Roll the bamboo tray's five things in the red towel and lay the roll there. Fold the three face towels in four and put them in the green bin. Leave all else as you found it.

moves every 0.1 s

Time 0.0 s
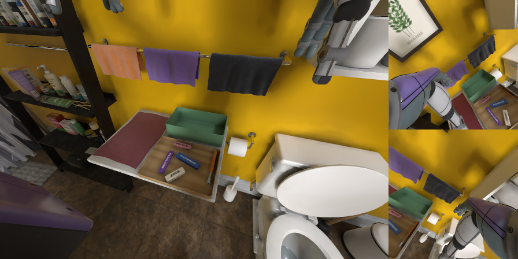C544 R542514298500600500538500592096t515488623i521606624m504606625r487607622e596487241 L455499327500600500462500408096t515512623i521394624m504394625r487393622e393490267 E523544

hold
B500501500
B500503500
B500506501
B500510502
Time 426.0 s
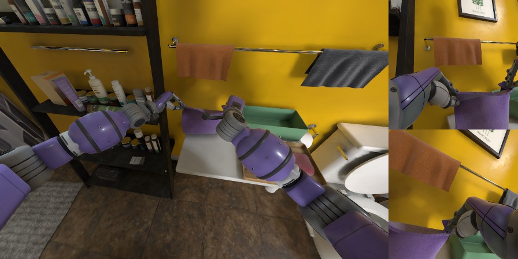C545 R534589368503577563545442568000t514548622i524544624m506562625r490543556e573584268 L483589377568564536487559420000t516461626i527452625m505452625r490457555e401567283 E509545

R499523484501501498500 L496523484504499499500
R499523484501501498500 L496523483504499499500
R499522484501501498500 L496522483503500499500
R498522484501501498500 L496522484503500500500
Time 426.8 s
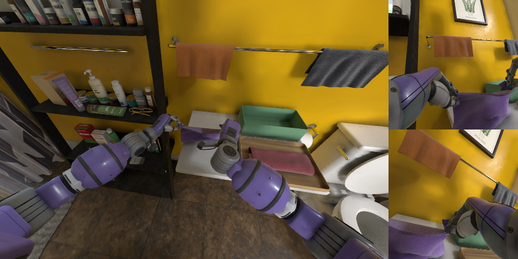C545 R531606354507575566544438566000t514548622i524544624m506562625r490543556e574593256 L480607362569559542489566426000t516461626i527452625m505452625r490457555e402584266 E509545

R498518480500501498500 L496519480503500499500
R498518480500501498500 L496519479503500499500
R498518480500502498500 L496518479503500500500
R498517480500502498500e500506488 L496518479503500500500
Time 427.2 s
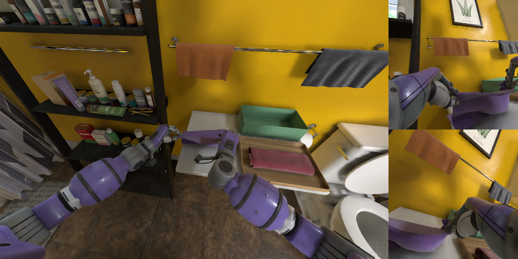C545 R530614346511575566543437565000t514548622i524544624m506562625r490543556e573597250 L479614354569557545489569428000t516461626i527452625m505452625r490457555e402589257 E509545

R497518479500501498500 L495518479
R498517480500501498500 L495517479502501499500
R498517480499502497500 L496516480503501499500
R498515480 L496516480
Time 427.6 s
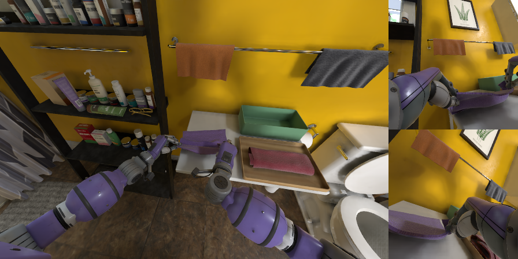C545 R529620338514574565542436564000t514548622i524544624m506562625r490543556e573599245 L478621346570555546489571431000t516461626i527452625m505452625r490457555e402592250 E509545

R498513481500502498500 L496514480502500500500
R499511482500502498500 L496511481502500500500
R498510482500502497500e500503491 L496509481
R498508482 L496508482501500499500
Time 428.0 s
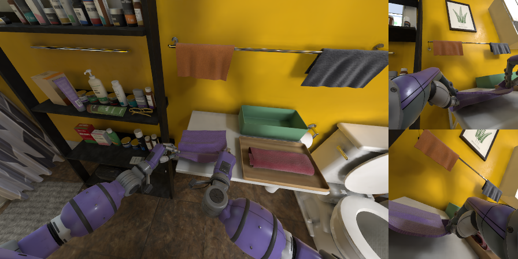C545 R528624331517574565542435563000t514548622i524544624m506562625r490543556e572601240 L477625339569555547489573432000t516461626i527452625m505452625r490457555e402593243 E509545

R498508482500502498500 L496508482501500499500
R499507483499502498500 L496507483
R498507484499502497500 L496506483501500500500
R499506485 L496506484502500500500
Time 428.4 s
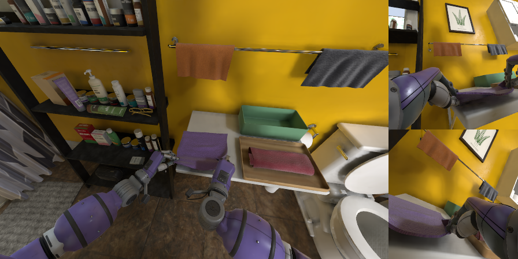C545 R526627323521574564541434562000t514548622i524544624m506562625r490543556e571603236 L475629331570554548489573433000t516461626i527452625m505452625r490457555e401594237 E509545

R500505488500501498500 L497505487
R500504491 L497504491
R500503495 L498502495
R501502498 L498501497
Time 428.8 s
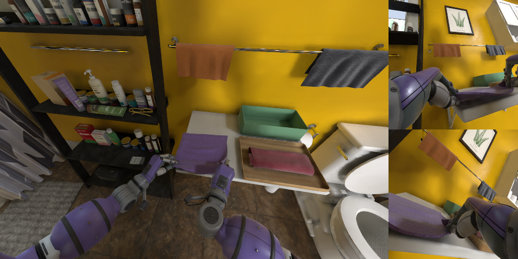C545 R526629320522573565541433562000t514548622i524545624m506562625r490543556e570604234 L475630328570553548489574434000t516461626i527452625m505452625r490457555e401594234 E509545

hold
hold
hold
R501501498
R501501496 L498500499
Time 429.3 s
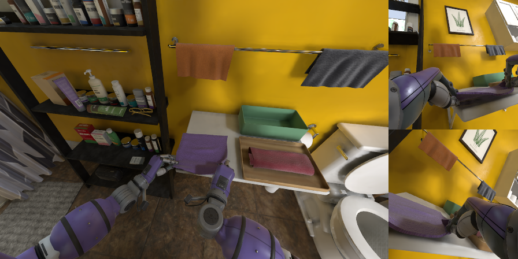C545 R526629319522573565541433562000t514548622i524545624m506562625r490543556e570604234 L475630328570553548489574434000t516461626i527452625m505452625r490457555e401594234 E509545

R501500494 L498500498
R500500493 L498500498
R500501492e502500498 L498500498
R500501492e502500499 L497500498
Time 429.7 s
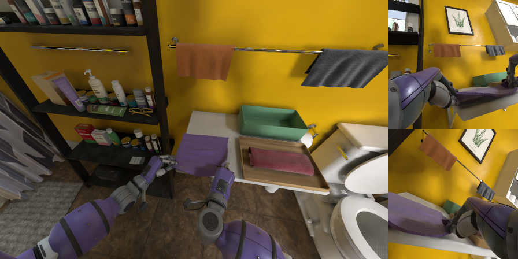C545 R525629316522573565541433562000t514548622i524545624m506562625r490543556e571604232 L475630327570553548489574434000t516461626i527452625m505452625r490457555e401593233 E509545

R501500494
R501501496 L498500499
R500500498
R500500499 L500500499
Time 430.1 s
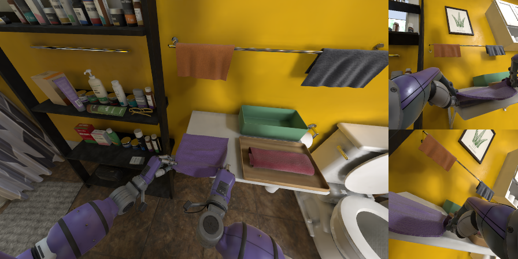C545 R526629315522573564541433562000t514549622i524545624m506562625r490543556e571604232 L474630327570553548489574434000t516461626i527452625m505452625r490457555e400593233 E509545

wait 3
Rt503512495
Rt503502498i499500500m500497498r500499502
R500500499t502484502i501515503m500506500r500498506
Rt502475503i502526502m500512501r500497507
R501500498501499499500t502474503i500527501m500513501r500498507
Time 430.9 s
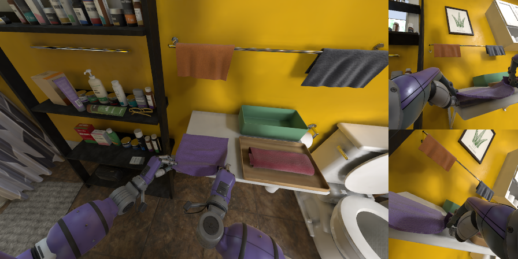C545 R526629314522573564541433562011t515536623i525556626m506568625r490540561e571604231 L474630326570553548489574434000t516461626i527452625m505452625r490457555e400593233 E509545

R501500498t500483501i499521499m500509500r500500505
Rt500492500i497514498m500503500
R500500499i498510499m500501500
R501500498500499499500i499503500m500499500
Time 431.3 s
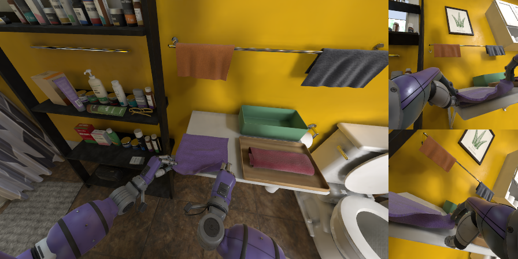C545 R526629314522572565540432562043t515520624i522579624m506576625r490540566e572604231 L474630326570553548489574434000t516461626i527452625m505452625r490457555e400593233 E509545

R501500497i501496501m500498500
R502500496501498498500i501494501
R502500495501496497500
R502500494502495497500
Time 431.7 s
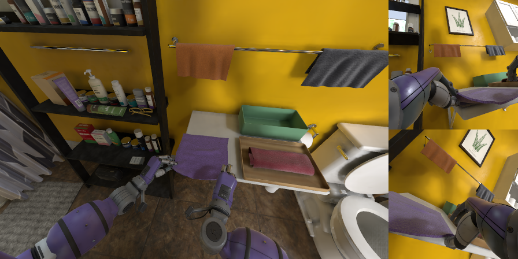C545 R527629312522571566537431562041t515519624i523576625m506575625r490540566e574603230 L474630326570553548489574434000t516461626i527452625m505452625r490457555e400593233 E509545

R502500493502495497500
R502500491502495497500
R502500491502494497500
R501502490502493497500
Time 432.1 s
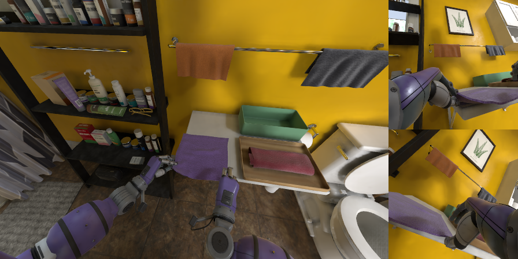C545 R527628309520568570527427563041t515519624i523575625m506574625r490540566e579601227 L474630326570553548489574434000t516461626i527452625m505452625r490457555e400593233 E509545

R501502488501493497500
R500502487501493497500
R500503487502493496500
R499503488502493497500e511493497
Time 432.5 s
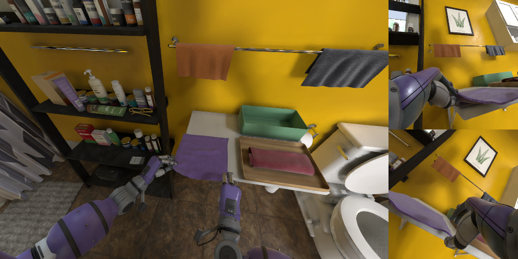C545 R527629304516566574517425564041t515519624i523575625m506574625r490540566e584599224 L474630326570553548489574434000t516461626i527452625m505452625r490457555e400593233 E509545

R499503488501493497500
R500502492501495498500
R500501495501497499500
hold
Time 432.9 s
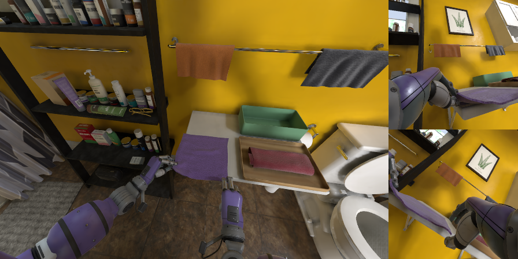C545 R527630300512564576510423563041t515519624i523575625m506574625r490540566e587597223 L474630326570553548489574434000t516461626i527452625m505452625r490457555e400593233 E509545

R500500499
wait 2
R500500501
R500501503
R500502506
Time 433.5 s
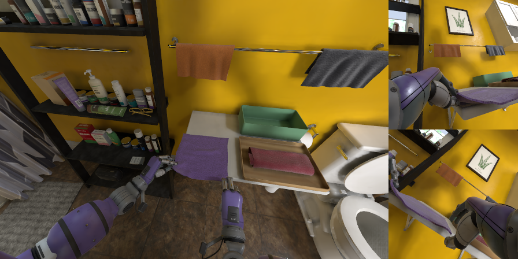C545 R527630300512564576510423563041t515519624i523575625m506574625r490540566e587597223 L474630327570553548489574434000t516461626i527452625m505452625r490457555e401593233 E509545

R500503509
R501504512
R501504513
R501503512
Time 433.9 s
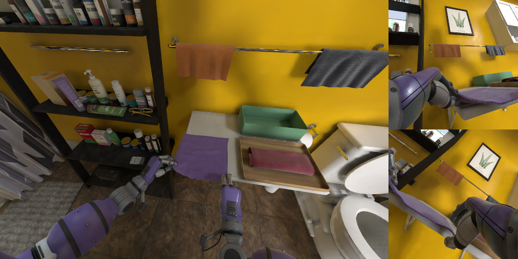C545 R527632304512564576510423563041t515519624i523575625m506574625r490540566e586597225 L474630326570553548489574434000t516461626i527452625m505452625r490457555e401593233 E509545

R501502511
R500502510
R500501509
R501500507
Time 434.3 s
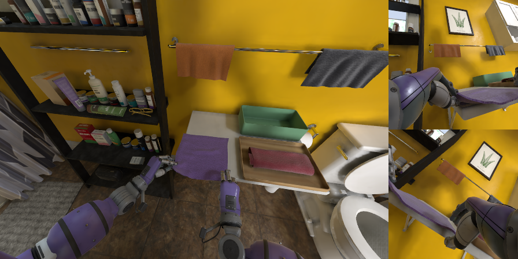C545 R527633309512564576510423563041t515519624i523575625m506574625r490540566e585598228 L474630326570553548489574434000t516461626i527452625m505452625r490457555e401593233 E509545

R501500505
R501500504
hold
hold
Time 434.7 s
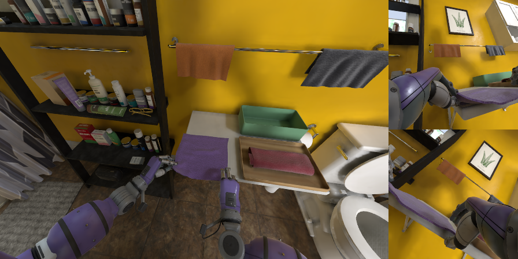C545 R528633311512564576510423563041t515519624i523575625m506574625r490540566e585598228 L474630326570553548489574434000t516461626i527452625m505452625r490457555e401593233 E509545

R500501500
hold
hold
Rt500502500i500498500m500497500
Rt500504500i500496500m500495500
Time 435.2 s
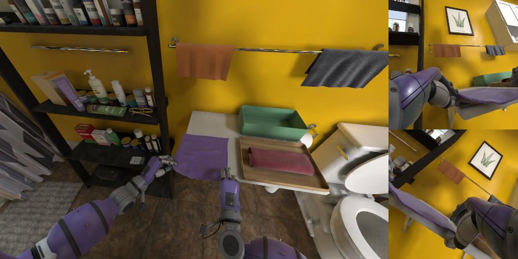C545 R528633311512564576510423563040t515519624i523574625m506574625r490540566e585598228 L474630326570553548489574434000t516461626i527452625m505452625r490457555e401593233 E509545

R500500501t500504500i500496500m500495500
Rt500504500i500496500m500495500
Rt500504500i500496500m500495500
Rt500504500i500496500m500495500
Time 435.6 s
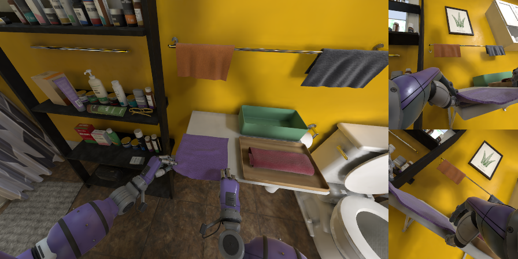C545 R528633311512564576510423563029t515524624i523569625m506567625r490540566e585598228 L474630326570553548489574434000t516461626i527452625m505452625r490457555e401593233 E509545

Rt500504500i500496500m500495500
Rt500504500i500496500m500495500
Rt500504500i500496500m500495500
Rt500505500i500496500m500495500
